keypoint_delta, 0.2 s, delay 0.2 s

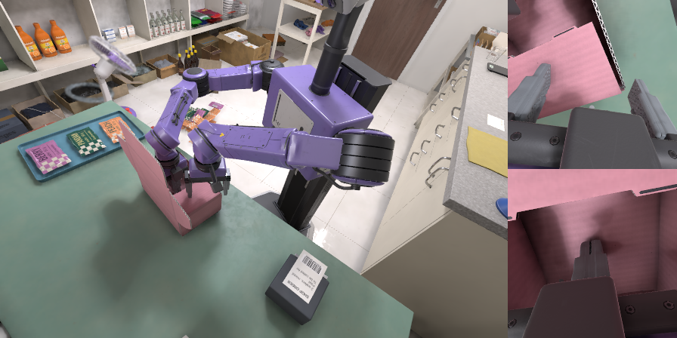R -174 685 486, 9 99 -10, -71 0 -70, 0. L -59 598 426, -1 100 0, 98 1 19, 94. Base. Camera 1502, 10 74 66, 99 -14 0

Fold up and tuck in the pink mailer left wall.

R498510500505500505498500498 L492562495507497500506504509 B500500500
